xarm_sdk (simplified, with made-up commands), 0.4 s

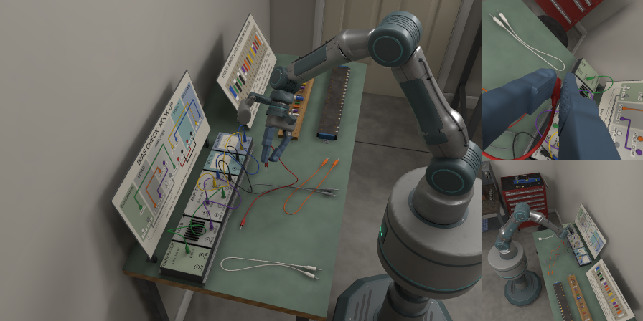R 553 70 282, 2 76 -65, 85 33 41, 10. Base. Camera 252 995 1328, 26 -63 -73, -94 -33 -5
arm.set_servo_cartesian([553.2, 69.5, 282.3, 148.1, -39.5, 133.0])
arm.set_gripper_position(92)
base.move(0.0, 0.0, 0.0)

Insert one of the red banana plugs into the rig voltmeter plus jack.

arm.set_servo_cartesian([534.1, 46.9, 367.1, 154.4, -24.5, 138.0])
arm.set_gripper_position(0)
